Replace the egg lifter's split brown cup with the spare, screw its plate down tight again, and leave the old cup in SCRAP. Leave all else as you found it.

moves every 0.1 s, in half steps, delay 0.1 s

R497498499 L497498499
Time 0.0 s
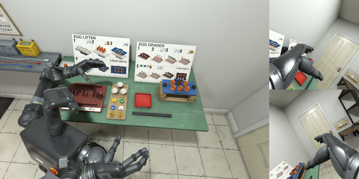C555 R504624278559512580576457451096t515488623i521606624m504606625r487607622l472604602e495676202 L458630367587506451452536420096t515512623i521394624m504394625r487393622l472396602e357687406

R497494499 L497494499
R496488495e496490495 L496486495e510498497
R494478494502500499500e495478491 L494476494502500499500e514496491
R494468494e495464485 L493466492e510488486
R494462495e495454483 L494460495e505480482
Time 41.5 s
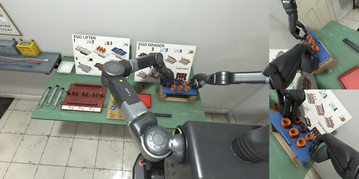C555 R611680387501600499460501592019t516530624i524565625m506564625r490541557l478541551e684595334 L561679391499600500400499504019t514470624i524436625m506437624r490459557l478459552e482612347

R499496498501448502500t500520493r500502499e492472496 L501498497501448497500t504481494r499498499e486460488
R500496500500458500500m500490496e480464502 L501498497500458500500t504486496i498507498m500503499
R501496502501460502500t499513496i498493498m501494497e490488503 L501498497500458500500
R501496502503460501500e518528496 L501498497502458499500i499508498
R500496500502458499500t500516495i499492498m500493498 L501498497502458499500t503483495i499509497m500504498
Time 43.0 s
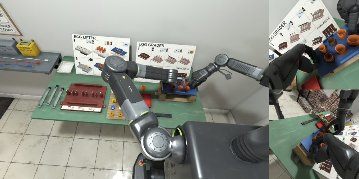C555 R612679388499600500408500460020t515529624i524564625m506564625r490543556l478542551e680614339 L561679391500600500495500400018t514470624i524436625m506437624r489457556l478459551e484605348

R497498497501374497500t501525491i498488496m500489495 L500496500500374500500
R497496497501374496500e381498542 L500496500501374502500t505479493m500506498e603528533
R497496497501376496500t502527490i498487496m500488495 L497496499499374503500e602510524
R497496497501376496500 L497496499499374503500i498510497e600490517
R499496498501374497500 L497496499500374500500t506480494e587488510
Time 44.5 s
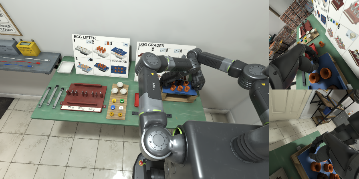C555 R611679387500600500543500410023t515528625i524566625m506565626r490543556l478542551e644613352 L561679391500600501600500499022t514472624i524435625m506436624r489457556l478459551e521607358

R499494498500558500500t500498500i500502500m500502500 L497494499500558500500t500502500i500498500m500497500
R499492498501600502500t500497500i500503500m500503500e544512492 L499490498500600500500t500502500i500497500m500497500e451458490
R501490497501620502500m500502499e569506487 L501488496498620501500t500502499m500498500e434452485
R503488497501624502500i500501500m500501499e590502478 L500488494499624503500i500499500e422458478
R501490497501626502500i500499500e606502469 L499492496501622502500t500501500r500501501l500500501e408468474
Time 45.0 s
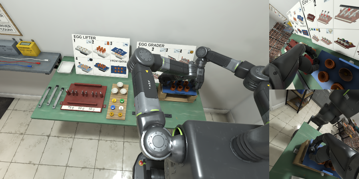C555 R611678388500600501465501406029t515524624i524569625m506568625r490543556l478542551e657614349 L561677391500600500569500427029t514475624i524431625m506432625r489457556l478459551e508599356

R501494497499626503500i499500500m500501500r500498504l501498503e613498458 L499494496500624500500t501500500m500499500r500502504e402478468
R499496498499626503500l500499503 L499496498500624500500r500501503l501502505
R499496496501622502500i500501500r500498507l500499504e603484442 L499496498500622500500t501500500i500499500r500501506l501501503e407492458
R499496496501612502500r500500504l500499502 L497498499500612500500l501502505
R499496496501602504500r500500502l501498504e567466452 L499498496499600498500r500500502l500501504
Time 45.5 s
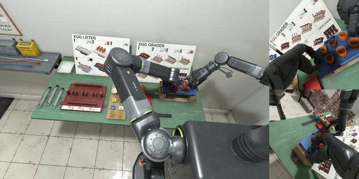C555 R612677388501600500401501485030t515524624i524569625m506569625r490541562l478540555e683611337 L561677391499600500469500405030t515476624i524431625m506431625r490459562l478460556e485595347

R499498498501586504500r500500502 L499500498497584499500r500500502l500501504e479472479
R499496496501566504500l501499503 L498498501499566498500r500500502e503460489
R499498498501552502500r500500502 L499496503499552498500l501500501
R501498497502548499500r500500502l500500501 L499498503499546498500r500500502e504488499
R499498496502546499500l500500501 L501498502500544500500e485526500
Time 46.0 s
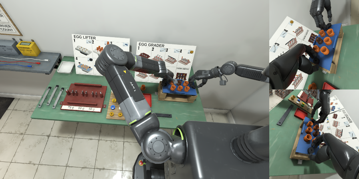C555 R612677388500600500410500543030t515524624i524569625m506569625r490541565l479539559e689601331 L561677391500600500422500438030t515476624i524431625m506431625r490459565l479461559e484588343

R497496497500546500500r500499501 L499498498500546500500r500501501
R497498497498546501500e480450502 L497498497500548500500
R499498496498548501500e492480500 L497496497500550500500
R499498496500548500500e506516500 L499498498500550500500
R501498497500550500500e516542499 L501498497500552500500
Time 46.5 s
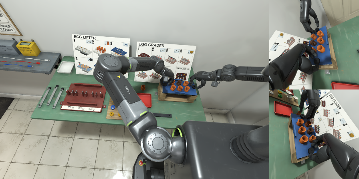C555 R611677387500600500431500573030t515524624i524569625m506569625r490540566l479539559e686591331 L561677391500600500405500470030t515476624i524431625m506431625r490460566l479461559e479599344

R502498499500556500500e510552505 L501498497500554500500
R502500499500572500500 L501500497500570500500
R500496500500588500500 L499498498500588500500
R497496499500604500500e445512545 L499498498500604500500e576536541
R497498499500616500500 L500498500500616500500
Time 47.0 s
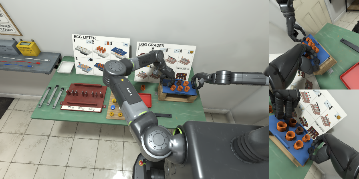C555 R612677387499600499496501600030t515524624i524569625m506569625r490540566l479539559e683602336 L561677391500600500408500540030t515476624i524431625m506431625r490460566l479461559e488613350

R497498499502622499500e405508559 L500498500500624500500e619514544
R499500498499624498500 L499500498501624502500
R499500496499624498500e400522548 L501500497501624502500e624498526
R498506494497626499500 L501504497501626504500
R499510496498626501500e407514531 L499506498501626504500
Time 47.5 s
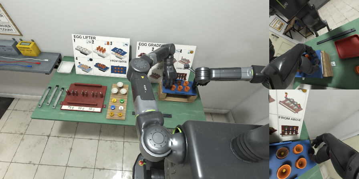C555 R612677388499600501581500559030t515524624i524569625m506569625r490540566l479539559e665605346 L561677391502600500482500598030t515476624i524431625m506431625r490460566l479461559e511615357

R499512496498624501500e419512521 L497508499501624504500e572490502
R499504496499594498500e442508514 L497504499501594504500e546486500
R498500494497546499500 L498498501503548503500
hold
L499498498
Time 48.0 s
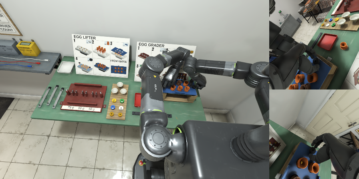C555 R611679387500600500599500488030t515524624i524569625m506569625r490540566l479539559e649609351 L561679391501600500555500584030t515476624i524431625m506431625r490460566l479461559e525613358

hold
R500498500t500503500i500497500m501497500 Lt500498500i500503500m500502500
Rt500505500i500495500m501496500 L500498500500498500500t500496500i500504500m500504500
R500498500500496500500t500505500i500495500m500496500 L499498498500496500500i500504500
R499498498500494500500t500501500i500499500m499500500 L499500498500494500500t500501500i500504500m500504500
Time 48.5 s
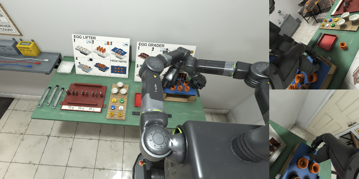C555 R611679388500600500599500488024t515527624i524566625m507566625r490540566l479539559e649609351 L561679391500600500554500584026t515474624i524434625m506434625r490460566l479461559e526613358

R499498498502494499500t502517495i499493498m499492497r500500499l500501499 L499500496500494500500t501496499i499502500m500501500
R499498498502494499500t504532487i498486495m499485494r500500497l501500497 L499498496500492500500t502480494i498508497m500507497r500500498l500499498
R499498498500482500500t504536483i497483493m500483492 L499498498500482500500t504463485i497516494m500515493r500500497l501500497
R501498497500442500500t503533485i498486494r500500497l501500497 L499498498500442500500t506456477i497521491m499519490l501500497
R501498497500402500500t503532487i498485495m500483493r500500497l501500497e548466487 L499496496502402499500t506459478r500500497l501500497e456510499
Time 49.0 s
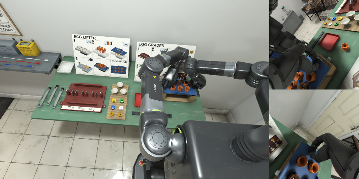C555 R611679388500600500600500501018t516531624i523562624m506565624r491540563l479539557e649608351 L561679391500600500543500590019t515470623i523437624m506436624r490460563l479461557e525614358

R501496497500380500500t501526490i498488496m499486495 L499496496502382499500t506460479i497521491m499521490r500500497
R501496497500376500500t501527489i498488496r500500497l500500498e577462472 L499496496502376499500t505463482i498520492m501519491l500500498e405504490
R501498497500376500500t500523492i498490497m499489496r499500497l500500498 L501498497499374498500t504467486i499518494m501517493r500499497l500500498
R501498497502376499500t499519494i499492498m500491497e593478456 L499498498499376498500t503471488i499514495m499514494l500499498e382496472
R501498497502374499500t498516495i499494498m500492497r500501498l500501498 L499498498501374497500t503476491i497511496m498512495r500499497l500499498
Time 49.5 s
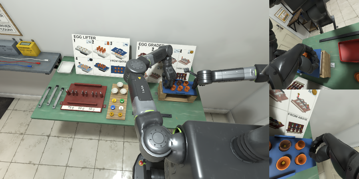C555 R611679388500600500541500591018t517530624i523562625m505564625r490540558l479539553e671599343 L561679391499600500436499577018t514470623i525438625m507436624r490459559l479460553e501616355

R502498499500376500500t498514496i499495499m501494498e588486445 L499498498502376499500t503481494i497508497m499509496l500499498e385480454
R502498499501388502500t498512497i499496499 L500498500501386497500t503485496i498506498m500508497r500499498
R502498499501398502500t498513496i499495499r499501499l500501499e546478460 L500498500501396497500t502486496i499507498l500499499e432462458
R502498499501414502500t498514495i499494498m500493497e514466479 L500496500501414497500t502484495i499508498m499509497r500499499
R500498500501434502500t498514496r499501499e493458492 L500496500501434497500t502479493i499510497m499511496r500499499
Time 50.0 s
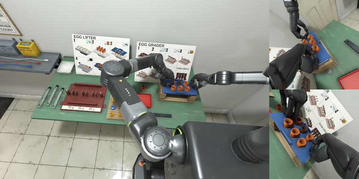C555 R611679387501600500455501589019t516530624i523563625m506565625r490541557l479540551e684596334 L561679391499600500400499499020t515471624i524437625m507436624r490458557l478459551e482611347

R500498500501452502500r500502499l500501500 L500498500502452499500t503478492i498511496m499512495
R501496502501460502500 L500498500502458499500t503477492
R501496502500460500500e504508499 L499498498500458500500r499499500e513444500
R501498502502458499500e528550495 L499498498500458500500t503476492
R502498499502458499500t499517495m500492497e537574492 L499498498501458502500i498511496
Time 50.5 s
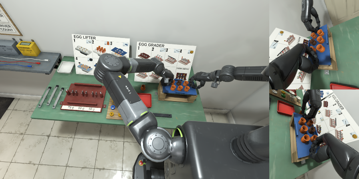C555 R611679387500600500420500560019t515529624i523562625m506564625r490543556l478542551e685593332 L561679391500600501411500455019t515470624i523437625m506436624r490457556l478459551e481595344

R502498499500456500500t499519494i499493498m499491497 L499498498500456500500e523456501
R502498499500454500500 L499498498500454500500e502496499
R500498500501454502500 L499498498500454500500t502478492i499511497e481536500
R500498500502454499500t498517494 L499498498500454500500e477550501
R500498500502448499500 L499498498502448499500e485562505
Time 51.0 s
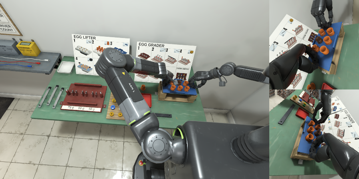C555 R611679387500600500403500526019t516530624i523563625m505565625r490543556l478542551e688607332 L561679391499600500434500425019t515470624i524438625m506436624r489457556l478459551e481595344

R500498500501426497500 L499498498502424499500e502564514
R500498500499402498500 L498496501501400497500t503480493i498509497m500511496
R498498501499384498500 L498496501501384497500t503481494
R498498501500378500500e397520560 L498496501500378500500t502482494i498509497m499510496e589516543
R497498499500374500500 L500496500500376500500i498508497
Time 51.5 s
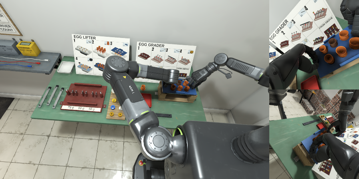C555 R612679387500600500411500455019t516530624i523563625m505565625r490543556l478542551e679615340 L561679391500600500502500400019t516470624i524437625m507436625r489457556l478459551e486605349

R497498499501372497500 L499496498500374500500t502483494m499509496e611506539
R497498497501374496500t497516495 L497498499500374500500t502483495i499507498
R497498497501376496500e395490527 L497496497500376500500t502482494e599504521
R495498497501374496500 L497496497498376501500t503479493i499509497m500510496e588506514
R495496497501378496500i500494498 L499496496498380501500e580496508
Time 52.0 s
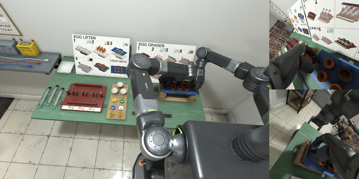C555 R612679388498600500499500400019t515530624i523562625m505564625r490543556l478542551e652616351 L561679391501600501590500456019t515471624i524438625m506436624r489457556l478459551e510609357

R496496495501416496500 L501496496500418500500t503477493i498510497m500511496
L501496496500466500500
R499498496501492497500 L501496496500494500500
Lt502480494
L499498496t501482494i499510497m500511496
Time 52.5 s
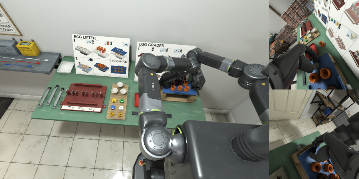C555 R611679388499600499545500411019t515530624i524562625m505564625r490543556l478542551e644613352 L561679391500600501600500502019t516470624i524437625m506436625r489457556l478459551e520609358

Rt499509497i499497499m500495498 Lt501490497i499506498m500506498
R499498496501502497500t500501500i500499500m500499500 L499498498500502500500t500499500i500501500m500501500
R499498496501506497500t500499500i500501500m500501500 L499498498500506500500t500501500i500499500m500499500
R499496498502508499500t500499500i500502500m500502500 L499496498500508500500t500501500i500498500m500498500
R499496498500528500500t499499500i500503500m500502500 L499496498500530500500t500501500i500498500m500498500
R499492498500572500500t499498500i500503500m500503500 L500492500500572500500t500502500i499497500m500497500e469470495
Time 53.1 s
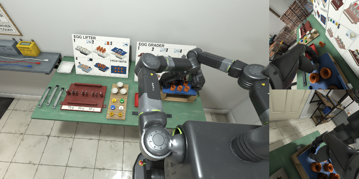C555 R611679388500600500542500409023t515527624i524563625m505566625r490543556l478542551e644613352 L561679391500600500600500499023t516473624i524435625m506434625r489457556l478459551e520608358

R501490497500608500500t500497500i500503500 L499490498500606500500t500503500i500497500e444456490
R501488497500622500500t500498500e575506485 L499488496500622500500i500498500e429456487
R501492497501624502500r500499501l500499501e595504476 L501490496500622500500i500498500r500501502l500500501e418466480
R501490497501624502500i500501500r500499502l501498503e609498466 L501490497500622500500t499500500r500500504l500501504e407470473
R501494497501624502500i500502500m501500500r500498506l501498505e615496453 L499496498500624500500m500499500r500501504l500501503e403478466
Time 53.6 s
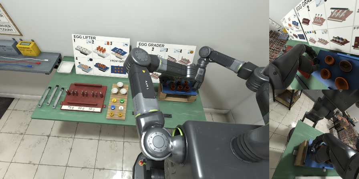C555 R611677388500600500459501409029t515525624i524567625m505569625r490543556l478541551e658615349 L561677391500600500564500423029t516476624i524432625m506431625r489457557l478459551e506599355

R501496497501626502500r500499504 L497498499500624500500l501502505
R499496498501622502500r500497504e601482441 L497496499500620500500r501503504l501500503
R499496498501608502500r500498503l500500502 L497498497500606500500r501502504
R499496498501598502500r500499503e557462455 L497498499499598498500r500501505l500500502e455484470
R501498497501580504500l500500502 L497500499499580498500r500500502e486468481
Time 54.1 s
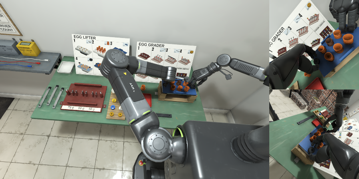C555 R611677388501600500400501491030t515525624i524569625m506569625r490539563l479539556e684611336 L561676391499600500464500407030t515475624i524431625m506431625r490460563l478460557e484596346

R499496496501562504500l500500502 L499498503499562498500r500500502
R499498496501550502500r500501501 L501498502500550500500l501500501
R499498498502548499500r500501501e494442495 L501496502500546500500e496504499
R499498498500548500500r500501501e481424500 L498496501500546500500
R497496497500548500500r500500501 L497498499499548498500l500501501
